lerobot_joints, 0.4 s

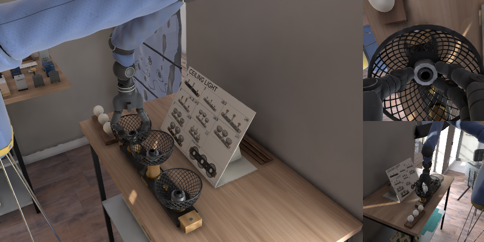R joints 108 19 -130 125 -53 -4 -154, 559 -54 110, 0 1 -100, 95 -30 0, 32, tips 0 -27 176, 15 29 178, -15 27 178. Torso joints 830. Base. Camera 179 -1085 877, 42 72 -55, 86 -51 -2
{"j1.pos": 107.9, "j2.pos": 19.0, "j3.pos": -129.7, "j4.pos": 125.2, "j5.pos": -52.9, "j6.pos": -4.1, "j7.pos": -153.6, "grip.pos": 21, "thumb_x.pos": 0.0, "thumb_y.pos": -26.8, "thumb_z.pos": 176.4, "index_x.pos": 15.2, "index_y.pos": 28.8, "index_z.pos": 178.2, "middle_x.pos": -15.2, "middle_y.pos": 26.7, "middle_z.pos": 177.9, "t1.pos": 829.8, "forward.pos": 0.0, "left.pos": 0.0, "turn_left.pos": 0.0}

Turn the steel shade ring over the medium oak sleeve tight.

{"j1.pos": 106.1, "j2.pos": 20.2, "j3.pos": -127.2, "j4.pos": 125.0, "j5.pos": -55.5, "j6.pos": -4.7, "j7.pos": -115.5, "grip.pos": 11, "thumb_x.pos": 0.0, "thumb_y.pos": -17.4, "thumb_z.pos": 173.4, "index_x.pos": 15.2, "index_y.pos": 19.8, "index_z.pos": 176.2, "middle_x.pos": -15.2, "middle_y.pos": 18.7, "middle_z.pos": 176.0, "t1.pos": 829.7, "forward.pos": 0.0, "left.pos": 0.0, "turn_left.pos": 0.0}
